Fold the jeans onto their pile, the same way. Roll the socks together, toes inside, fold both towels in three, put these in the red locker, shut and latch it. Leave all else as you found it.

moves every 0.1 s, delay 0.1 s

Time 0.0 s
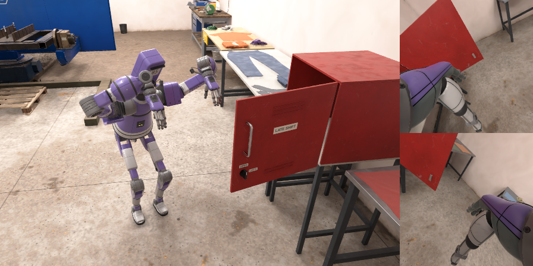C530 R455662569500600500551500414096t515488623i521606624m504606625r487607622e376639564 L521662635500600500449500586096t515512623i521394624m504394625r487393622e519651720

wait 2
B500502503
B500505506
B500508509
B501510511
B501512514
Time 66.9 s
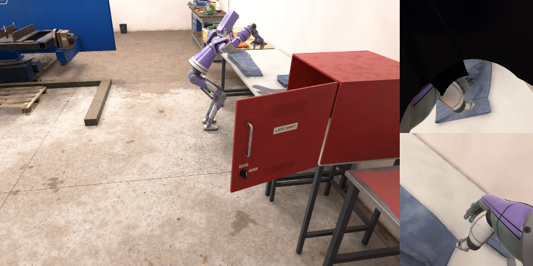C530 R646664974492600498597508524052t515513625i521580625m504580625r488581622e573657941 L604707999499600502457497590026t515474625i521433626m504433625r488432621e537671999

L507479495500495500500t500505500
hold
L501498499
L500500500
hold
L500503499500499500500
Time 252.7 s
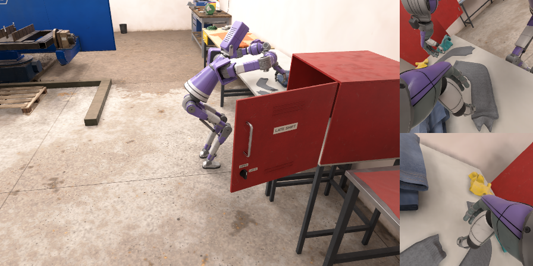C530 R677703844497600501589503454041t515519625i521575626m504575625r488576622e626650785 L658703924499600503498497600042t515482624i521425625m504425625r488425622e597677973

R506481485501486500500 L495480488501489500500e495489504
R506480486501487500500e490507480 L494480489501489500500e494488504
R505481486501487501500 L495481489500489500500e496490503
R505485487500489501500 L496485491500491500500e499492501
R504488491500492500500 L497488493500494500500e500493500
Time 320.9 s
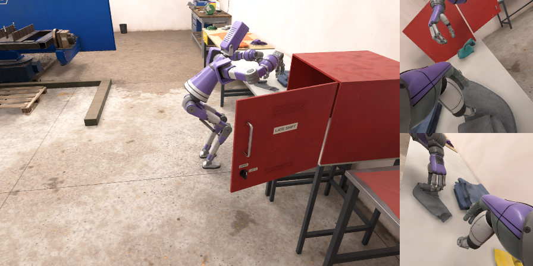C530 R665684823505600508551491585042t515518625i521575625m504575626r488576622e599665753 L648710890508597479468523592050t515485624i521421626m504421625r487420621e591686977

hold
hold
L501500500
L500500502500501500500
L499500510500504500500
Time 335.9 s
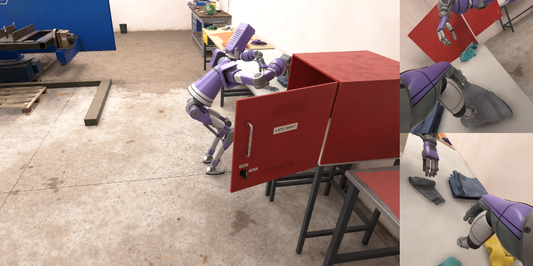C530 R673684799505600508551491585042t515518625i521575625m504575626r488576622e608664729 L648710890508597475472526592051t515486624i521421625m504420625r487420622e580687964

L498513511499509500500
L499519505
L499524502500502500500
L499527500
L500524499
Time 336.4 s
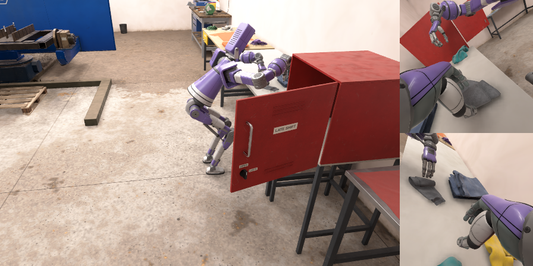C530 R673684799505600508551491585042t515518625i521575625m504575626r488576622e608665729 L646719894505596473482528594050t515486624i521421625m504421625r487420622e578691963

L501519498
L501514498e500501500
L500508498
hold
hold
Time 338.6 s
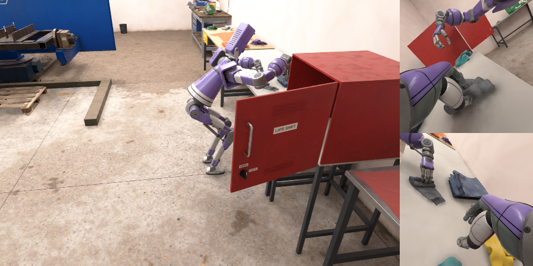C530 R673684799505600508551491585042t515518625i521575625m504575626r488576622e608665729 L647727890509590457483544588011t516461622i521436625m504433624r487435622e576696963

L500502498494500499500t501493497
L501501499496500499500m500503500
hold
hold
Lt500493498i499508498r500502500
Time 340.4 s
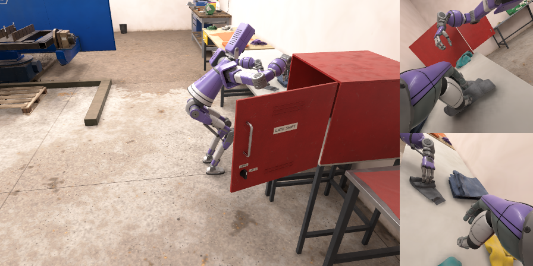C530 R673684799505600508551491585042t515518625i521575625m504575626r488576622e608665729 L649725889507592462482539590008t516460622i521438625m504436624r488439622e580694962

L502490496515499503500
L501492494515498503500i500508498e517485496
L501493493515497504500
L501493492515497504500
L501494492515497503500m500503500
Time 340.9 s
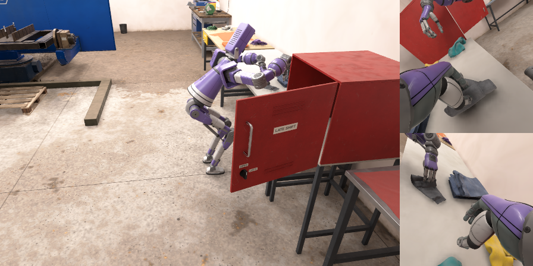C530 R673684799505600508551491585042t515518625i521575625m504575626r488576622e608665729 L650721887501599489477511597008t516460622i521438625m504437624r488440622e590688959

L501495491515497503500
L501496491515497503500t501490497i500508497
L502496491514495504500r500502499
L502497490514494505500i500508498m500503499
L503497490513494505500t501489496i499508498
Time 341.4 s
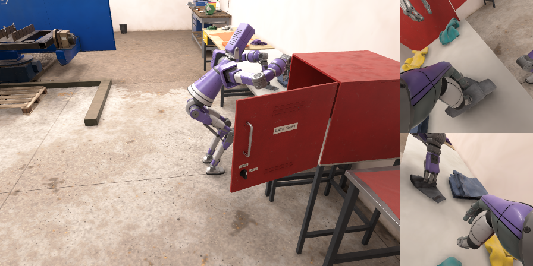C530 R673684799505600508551491585042t515518625i521575625m504575626r488576622e608665729 L650718884494599515471484594007t516460622i521439625m504438625r488441622e602682952

L504498489513494505500i499509498
L504499489513493505500m500503499r500502500
L504499489513493505500t501489496i500509497e522486478
L504499489513494505500t501488496m500503499
L504500489513494505500
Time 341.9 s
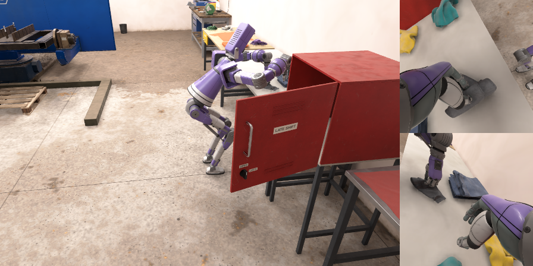C530 R674684799505600508551491585042t515518625i521575625m504575626r488576622e608664729 L652717879482591537463459583006t516460623i521440625m504439625r487442622e614675940

L505502490512493506500i499509497
L507502490511492506500m500503499
L508502490511493506500r500502500
L509503489512493507500
L510504489511493507500m500503499
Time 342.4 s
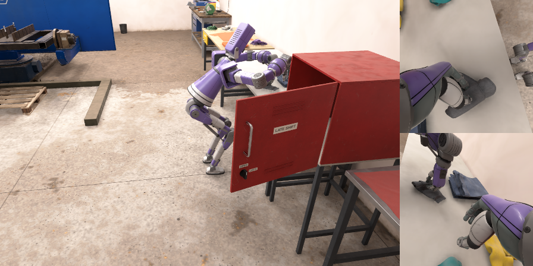C530 R673684799505600508551491585042t515518625i521575625m504575626r488576622e608664729 L654718874466578552459438566006t515460623i521440625m504439624r487443622e624672925

L510505489511493507500e514491466
L512508489511493507500e513489463
L513510489511494507500e512494460
L512511490509495507500
L509508493506497505500t502487495
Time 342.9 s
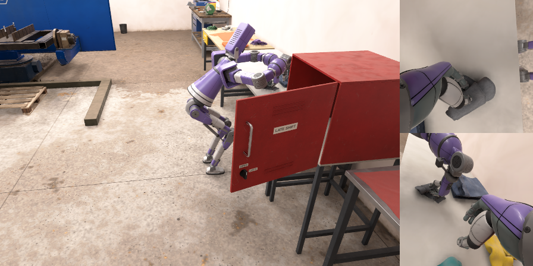C530 R673684799505600508551491585042t515518625i521575625m504575626r488576622e608664729 L660721868449560561462420546006t515460623i521440625m504439624r487443622e630670905

L504504497503498502500
hold
hold
hold
hold
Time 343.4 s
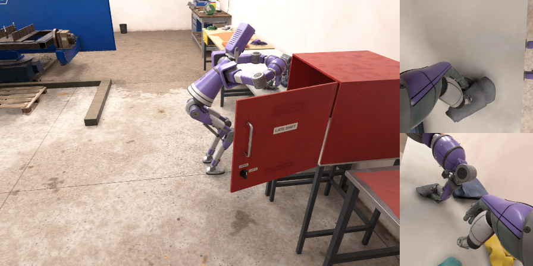C530 R673684799505600508551491585042t515518625i521575625m504575626r488576622e608664729 L661722867445556562463417542005t515460623i521440625m504439624r487443622e631671902

hold
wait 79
L501499499497501497500t501489496
L501498498495501495500t501497499i500504499m500501500r500497500
L501497498493500494500t500508501i500497500m500496501r500492500
L501498498492500493500t500509501m500498500r500494500
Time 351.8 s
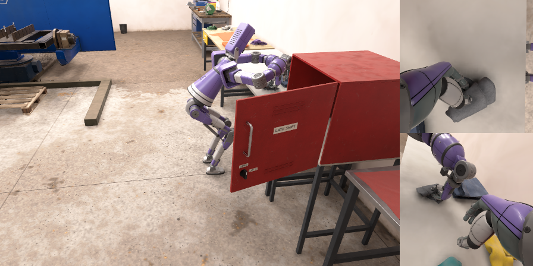C530 R673684799505600508551491585042t515518625i521575625m504575626r488576622e608664729 L662722866449563559459422548009t515463623i521440625m504438625r487440622e630670906

L501499499491500491500t500512501i500493500m500494500r500493500
L501499500489500490500t500506500i500497500m500499500r500498500
L500498500488500490500t500505500i500495500m500496500r500495500
L500498500487500490500
L500499500487500489500t500503500i500496500m500496500r500496499
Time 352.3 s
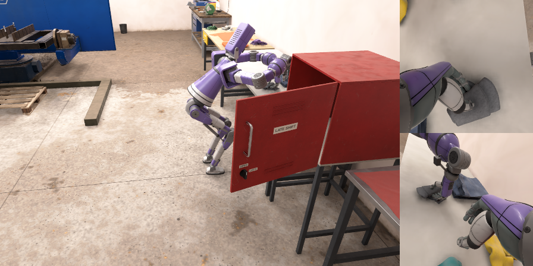C530 R673684799505600508551491585042t515518625i521575625m504575626r488576622e608664729 L663722865463582544447442562027t515474624i521432625m504433625r487432622e626671920

L500499500487500489500t500503500m500497500r500497499
L500499500488500490500t500503500i500498500m500497500r500497500
L500500500488500490500t500503500i500497500m500497500r500497500e486506525
L500500500486500489500
L499500501486500488500t500502500i500498500m500498500r500498500
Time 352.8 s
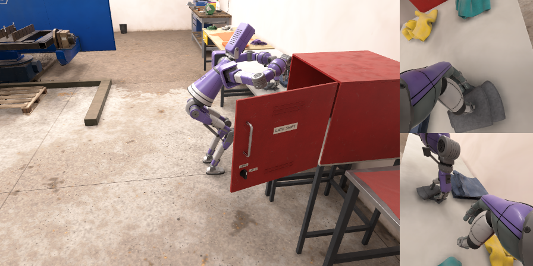C530 R673684799505600508551491585042t515518625i521575625m504575626r488576622e608664729 L664722865481595523438470572035t515478624i521428625m504428625r487427621e619675934

L499500502486500488500
L499500502485500488500t500502500i500498500m500498500r500498500
L499501502485500488500
L498499501486500489500t500503500i500497500m500497500r500497500
L499490500490500492500t500503500
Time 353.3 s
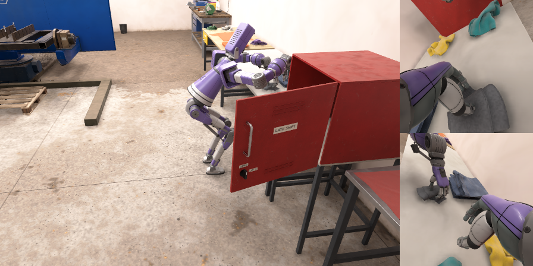C530 R673684799505600508551491585042t515518625i521575625m504575626r488576622e608664729 L664722864503600497435504576041t515481624i521425625m504425625r487425621e608683947

L501482499494500495500t500504500i500497500m500497500r500497500
L502477498496500497500t501504500e498490503
L501477499497500497500t500503500i500497500m500497500r500497500
L496481504496500496500
L491486510495500496500t500502500i500497500m500497500r500497500
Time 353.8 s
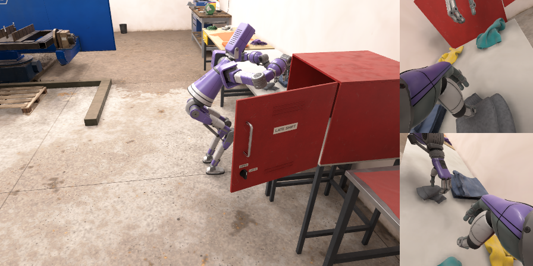C530 R674684799505600508551491585042t515518625i521575625m504575626r488576622e608664729 L664711864511599489436516575050t515486624i521421625m504421625r487420621e604680950

L488489514494500496500
L488490513495500496500
L493494508497500498500
hold
hold
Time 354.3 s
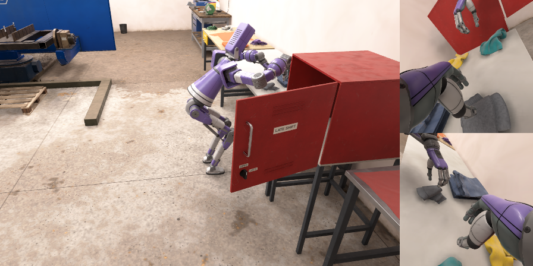C530 R673684799505600508551491585042t515518625i521575625m504575626r488576622e608664729 L660707869516597482436524573053t515487624i521419625m504419625r487419621e596681956

L500500500
hold
L498500504500502499500
L496501512499504499500
L493504519497507499500m500501500
L491507522496509498500
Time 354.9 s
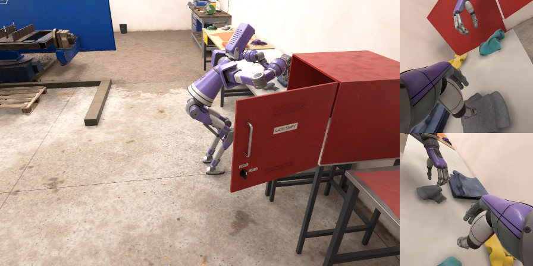C530 R674684799505600508551491585042t515518625i521575625m504575626r488576622e608664729 L659707872516597480440526576053t515487624i521419625m504419625r487418621e591681959

L492510519497509498500i500501500r500501500
L495513512498508498500
L497518506498506499500
L499523503
L500525501e496507501
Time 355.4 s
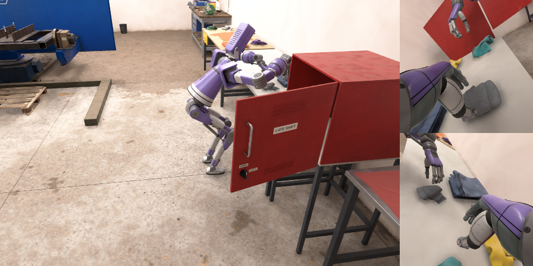C530 R673684799505600508551491585042t515518625i521575625m504575626r488576622e608664729 L655714879516595473452531582053t515487624i521420625m504420625r487419621e584686962

L500526500e498505500
L501522499
L501518498
L501511498
hold
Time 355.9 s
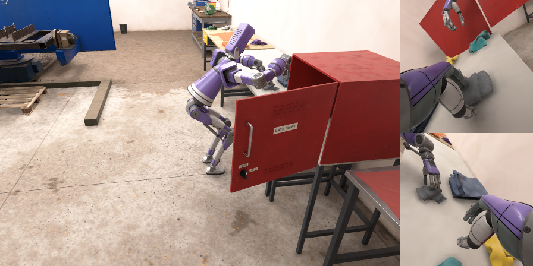C530 R673684799505600508551491585042t515518625i521575625m504575626r488576622e608664729 L656726879516595473452531582053t515487624i521420625m504420625r487419621e584689962

L500502499m501500500
hold
hold
Li500500501m500500501
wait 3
Lm500499500
hold
Li501500499
Lt500498500i500502499m500501500r500504500
L500502499499500499500t500492500i500505500m500503500r500506500
L501502498t501487499i500507499m500504499
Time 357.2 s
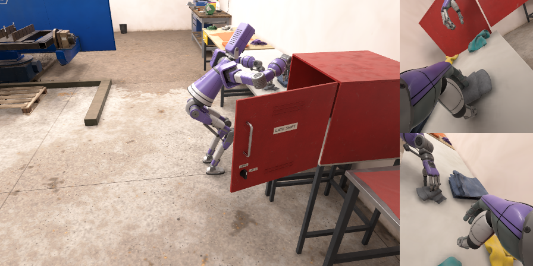C530 R673684799505600508551491585042t515518625i521575625m504575626r488576622e608664729 L656726878516595473452532581048t515484624i521422625m504421625r487423621e584689962

L501502498498499499500t501483498i500510499m500505499r500504500
L502501498497499499500t501489498m500505499r500504500
L501501498497500498500t500489498i500510499m500506500r500505500
L501502498497500498500t500492498i500509499m500506500r500505500
L501502499497500498500i500508499m500506500r500505500
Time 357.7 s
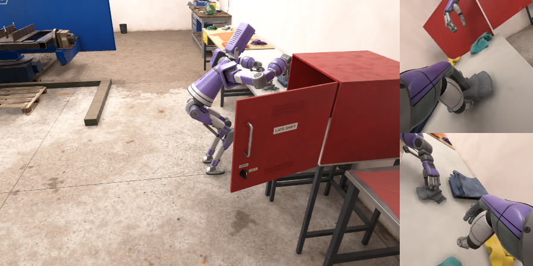C530 R673684799505600508551491585042t515518625i521575625m504575626r488576622e608664729 L657727877520593468452537580020t516466622i521432624m504429624r487430621e583691962

L501501499496500498500t500494499i499508499m500506500r500505500
L501502499496500498500t500498500i499506499r500505500
L501502499496500498500t500495499i500507498m500505499
L501502499496500497500t500498500i500505499m500504500r500504500
L501502499495500497500t500495499i500506499m500504500
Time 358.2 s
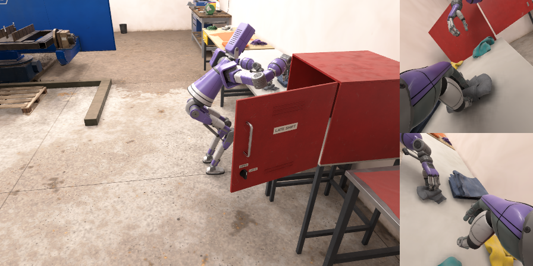C530 R673684799505600508551491585042t515518625i521575625m504575626r488576622e608664729 L657726876524589461454545576011t516462621i521438624m504434624r487436622e581693962

L501502499494500497500t500494499i500506499m500504500r500503500
L501503499494500497500t500496499r500503500
Lt500499500i500503499
L501502500t500502501i500502500r500502500
Lt499503501i500501500m500501500
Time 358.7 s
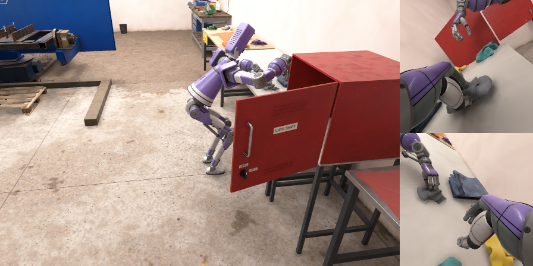C530 R673684799505600508551491585042t515518625i521575625m504575626r488576622e608664729 L658727875527585455456553573010t516463622i521439624m504437625r487440622e579696962

Lt500498500i500503500m500502500r500502500
Lt500491497i500507498m501504499
Lt500489497i500508498m501505499
Lt500490497r500502500
Li499508498
Lt500491497m500505499r501502499
Li499509497r501502499
Lt500490496m500505498
Lr500502500
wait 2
L502499499504500502500
L504496499507500505500
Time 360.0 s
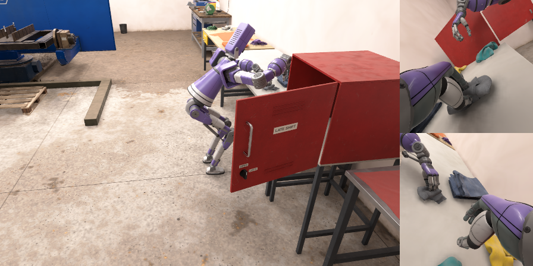C530 R673684799505600508551491585042t515518625i521575625m504575626r488576622e608664729 L658726875527585455456552573006t516461622i521441625m504439625r488444622e580695962

L506494499510500507500
L507492499513500507500e522482495
L507490498514500508500e525479493
L505491498514499508500e524483491
L504491496514498508500
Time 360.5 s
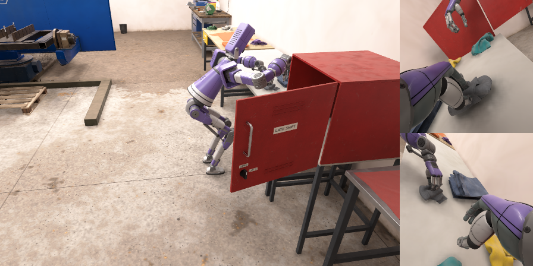C530 R673684799505600508551491585042t515518625i521575625m504575626r488576622e608665729 L660723875515595474451530582005t516461622i521441625m504440624r488444622e591687959

L504492495513498508500
L504493493513498509500
L504494492513498509500
L504494491514498508500
L504494491514497508500
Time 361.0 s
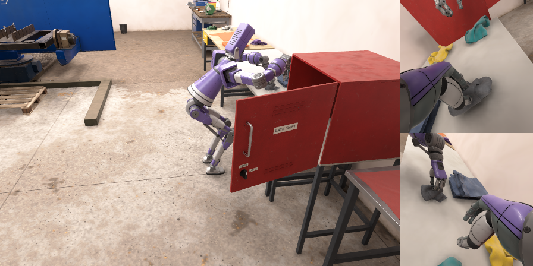C530 R674684799505600508551491585042t515518625i521575625m504575626r488576622e608665729 L662719873500600498445502584005t516461622i521441625m504440624r488444622e605679950

L505496491513496508500
L506497490512496509500
L507497490512495509500
L507497489512495509500
L508499489512495509500e520484470
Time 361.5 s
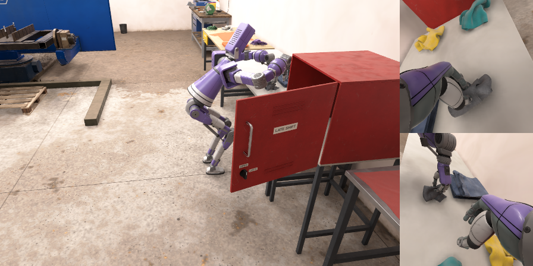C530 R674684799505600508551491585042t515518625i521575625m504575626r488576622e608665729 L664717869483596520441474577005t516461622i521442624m504441624r488444622e617672936

L509500489512495509500
L510500489511494509500
L510501489511494509500
L511502489510494509500
L513503489510494509500m500503499
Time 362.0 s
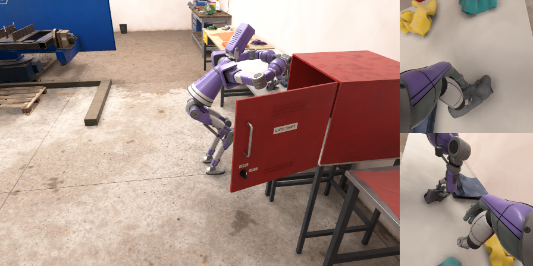C530 R673684799505600508551491585042t515518625i521575625m504575626r488576622e608665729 L668717863464586537441448562005t515461622i521442624m504441624r488444622e627667917

L514504489510494510500
L514505489510494510500
L516508489510494509500
L517511490509495508500
L515512492506497507500
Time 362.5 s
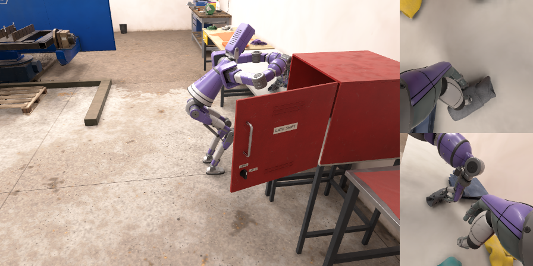C530 R673684799505600508551491585042t515518625i521575625m504575626r488576622e608665729 L675720858445570545446428545005t515461622i521442624m504441624r488444622e632669888

L510510494504498504500
L504505497503499502500
hold
hold
hold
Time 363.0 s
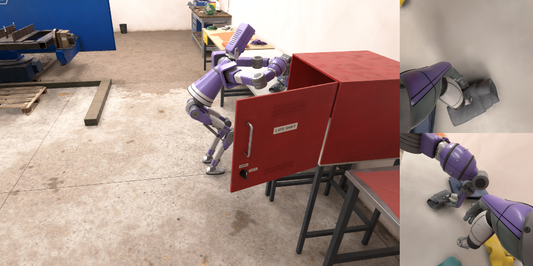C530 R673684799505600508551491585042t515518625i521575625m504575626r488576622e608665729 L678722856439564547450423539005t515461622i521442624m504441624r488444622e630673872

L501500500500500499500
hold
hold
hold
L501500500498500498500
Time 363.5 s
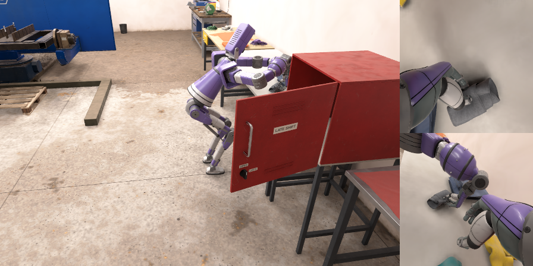C530 R673684799505600508551491585042t515518625i521575625m504575626r488576622e608665729 L678723856440564547449423539005t515461622i521442624m504441624r488444622e630672873

L501499500497500496500
L501499500496500495500t501494498i500505499m500501500r500499500
L501499499495500495500t500502501i500499501m500498501r500494500
L501499499495500495500t500511502i500492501m500493501r500490500
L501498499495500494500t500508502i500495501m500497501r500494500
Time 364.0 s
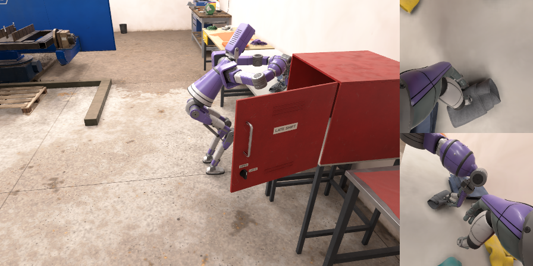C530 R673684799505600508551491585042t515518625i521575625m504575626r488576622e608665729 L679722855445571543444430544008t515463623i521441625m504439625r488441622e632671887

L501498499494500492500t500512501i500492500m500494500r500493500
L501498500493500490500t500503500i500498500m500499500r500498500e498494533
L500499501492500490500t500505500i500496500m500495500r500495500
L500499500491499489500t500501500i500499500m500498500r500498500
L500499500490499489500t500504500i500496500m500496500r500496500
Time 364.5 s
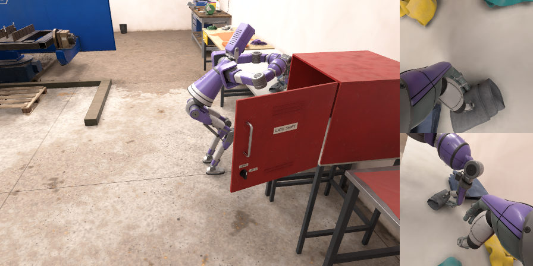C530 R673684799505600508551491585042t515518625i521575625m504575626r488576622e608665729 L680722855458584534434446552027t515474624i521432626m504432626r488432622e631669904

L500499500490500489500t500502500i500498500m500498500r500498500
L500499500491500489500t500503500i500496500m500497500r500496500
L500499500491500489500i500498500r500498500
L499499501490500488500t500503500i500497500m500497500r500497500
L499499501490500487500
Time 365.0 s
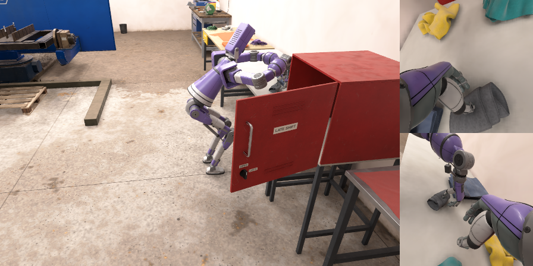C530 R673684799505600508551491585042t515518625i521575625m504575626r488576622e608665729 L681722854477596519425470559035t515478624i521428626m504428625r488427622e626671919

L498499501489500487500t500503500i500498500m500498500r500498500e487506529
L498499501489500487500m500498500
L498500502489500487500t500502500i500498500r500498500
L498499502490501487500t500502500m500498500
L499489501493501492500t500503500i500498500r500498500
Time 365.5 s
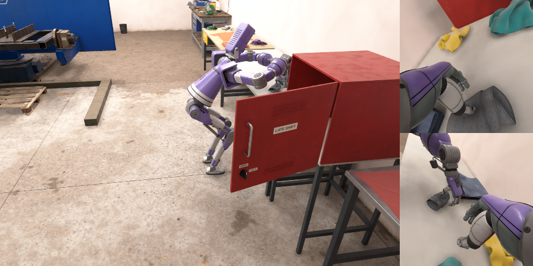C530 R673684799505600508551491585042t515518625i521575625m504575626r488576622e608665729 L681721854502600499421502561041t515481624i521425626m504425626r488424622e619675933

L500480500497500496500t500503500m500498500r500498500
L501474499498500498500t500503500i500499500
L500474500498500499500t500501500e498486502
L495474504499500499500
L490475508499500498500
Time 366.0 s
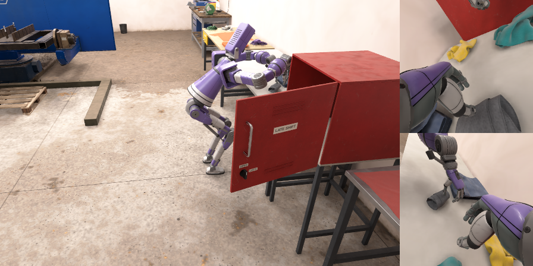C530 R674684799505600508551491585042t515518625i521575625m504575626r488576622e608664729 L681710854509599493422511561046t515484624i521423626m504423626r487422622e617670936

L487477510499500498500
L488478510499500498500
L492486506499500499500
hold
hold
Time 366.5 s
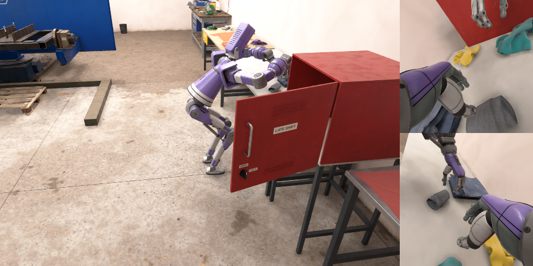C530 R673684799505600508551491585042t515518625i521575625m504575626r488576622e608664729 L676700858512599491422515561046t515484624i521423626m504423626r487422622e613667941

hold
R495499502500503500500t500499500i500501500m500501500r500501500 L501499499500497502500i500499500
R489497504500506500500t500498500i500502500m500502500r500502500 L502498497499494504500m500499500r500499500
R484496506500508500500i500502500r500502500 L502498496499491506500
R482495508499510501500t500498500r500502500 L503498495499489507500t500501500i500499500
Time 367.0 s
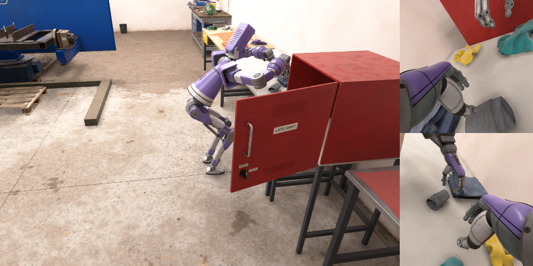C530 R671684800505600507556491582044t515517625i521576625m504577626r488577622e606664728 L676700857508599491418512556047t515484624i521423626m504422626r487422622e615666939

R481495509499511501500t500498500i500502500m500502500r500502500 L503498495499489508500
R480495509500511501500r500502500 L503498495498489508500i500499500m500499500r500499500
R480495508500510501500t501497500i500503500m500503500r500503500 L503498495498488508500e506490489
R480495508499511501500i500502500r500502500 L503498495499488508500i500499500r500499500e507490487
R480495508499511501500t500497500i500503500m500503500r500503500 L503498495499489507500
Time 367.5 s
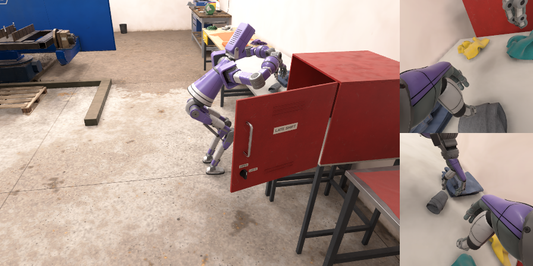C530 R660681805505600506571492570050t515514625i521579625m504580626r487580622e604663727 L677699855496599489407500537049t515485624i521422626m504421626r487421622e619662932

R480495509500511501500t500498500e503500501 L503498495499489508500t500501500i500499500m500499500r500499500
R480495509500511500500t500497500i500503500m500502500r500503500 L504497495499488508500
R481496508499510501500m500502500 L503498495499488508500t500501500i500499500r500499500
R481495508499510501500t500497500i500503500m500503500r500502500 L503499495498489507500
R481495508499510501500r500502500e509493506 L503498496498489507500
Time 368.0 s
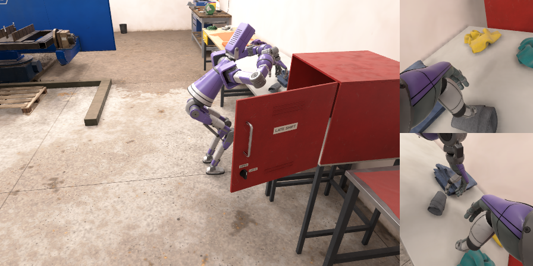C530 R650678809505600503584494554058t515511625i521583625m504583626r487584622e606661728 L678697852484597484402486517051t514486624i521420626m504420626r487420622e622660926

R484496507500509501500t500498500i500502500e509495506 L502498497499491506500
R489498505500506501500e509497507 L501499497500494504500
R494499502 L501500498500497502500
hold
R500500500500500500500
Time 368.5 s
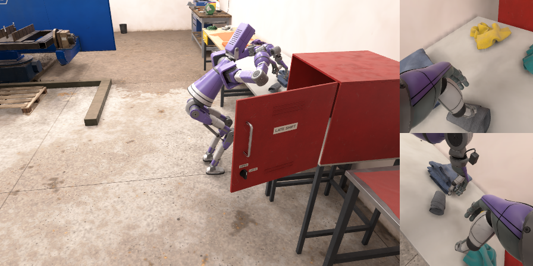C530 R643677811505600502590495544062t515508625i521585625m504585626r487586622e609659730 L679697850478596480402479506051t514486624i521420626m504420626r487420622e623659923

L499500500500500500500
hold
L500500500
B501497498
B501491493
R500500499 B502484488
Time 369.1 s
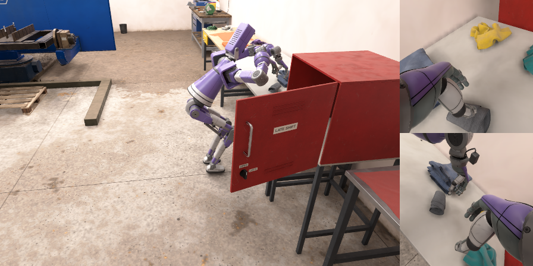C530 R644677811505600502590495543062t515508625i521585625m504585626r487586622e609659728 L679697849478596480402479506051t514486624i521420626m504420626r487420622e624659921

B503478483
B504473480
B504470477
B505467475
B505464473
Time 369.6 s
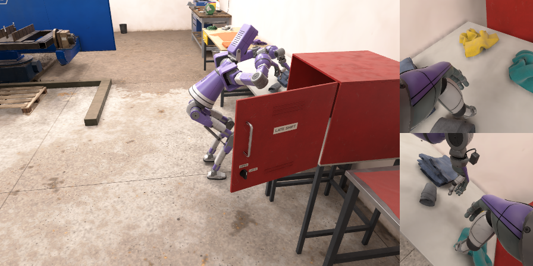C530 R645677790505600502593495537062t515508625i521585625m504585626r487586622e604659709 L683697826477596482403479513051t514486624i521420626m504420626r487420622e634659899

B505464473
B504465474
B504468476
B504472479
B504476481
